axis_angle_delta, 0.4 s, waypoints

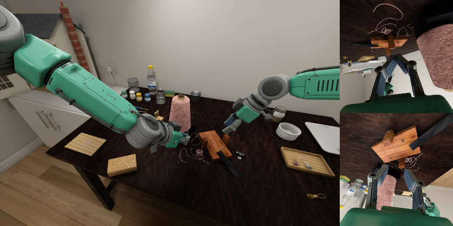R 563 -181 139, 13 39 -91, -95 31 -1, 38. L 505 -16 120, 53 -57 -63, 74 68 1, 0. Base. Camera 131 7 515, 80 9 -60, 11 -99 0

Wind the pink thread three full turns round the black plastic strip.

right position: -4.8 -2.8 -2.1; rotation: -0.03 0.04 -1.00 16.9; gripper: 4.2
left position: -1.8 1.5 -0.1; rotation: 0.07 0.17 -0.98 7.4
base: 0.0 0.0 0.0
